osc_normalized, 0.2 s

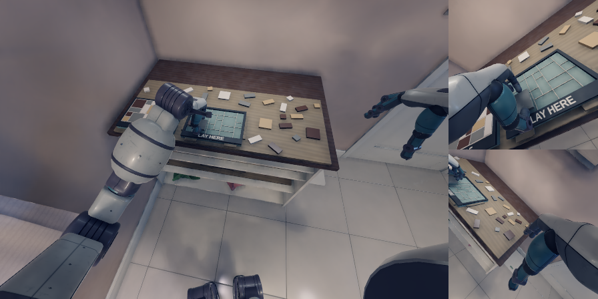R 426 -507 245, 0 0 -100, 100 0 0, 119, tips 21 -14 152, 30 130 154, 6 130 155. L 712 9 51, 0 0 -100, -94 33 0, 30, tips 24 -24 135, 24 -93 138, 9 -56 79. Base. Camera 200 -11 615, 54 -9 -84, -16 -99 0

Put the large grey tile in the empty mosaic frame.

[0.000, 0.000, 0.000, 0.000, 0.000, 0.000, -1.00, 0.000, 0.000, 0.000, 0.000, 0.000, 0.000, 0.000, 0.000, 0.000, -0.001, 0.000, -0.033, 0.000, 0.000, 0.000, 0.76, 0.000, 0.000, 0.000, 0.000, 0.000, 0.000, 0.000, 0.000, 0.000, 0.000, 0.000, 0.000]
